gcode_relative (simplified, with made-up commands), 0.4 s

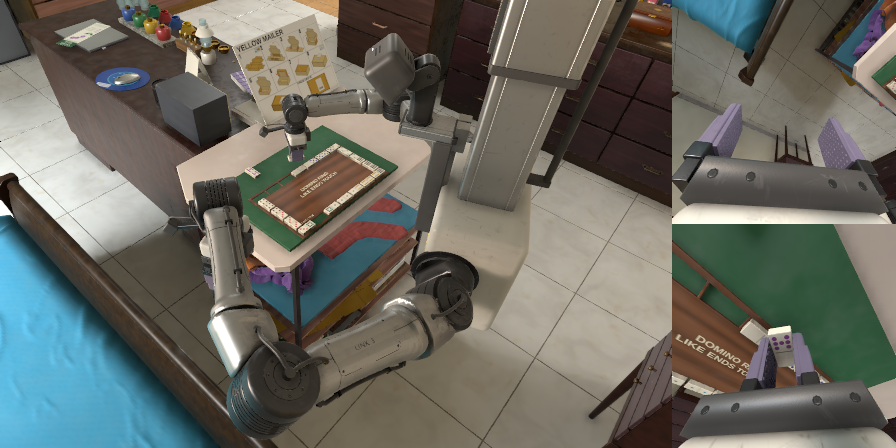R 575 -379 62, 0 0 -100, 57 -82 0, 23. L 438 281 303, 0 0 -100, 0 -100 0, 94. Base. Camera 90 761 1010, 20 -67 -72, -95 -31 3

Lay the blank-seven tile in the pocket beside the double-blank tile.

T1 G91 G1 X0.9 Y65.3 Z-11.7 A0.3 B-0.1 C26.2 S17.9
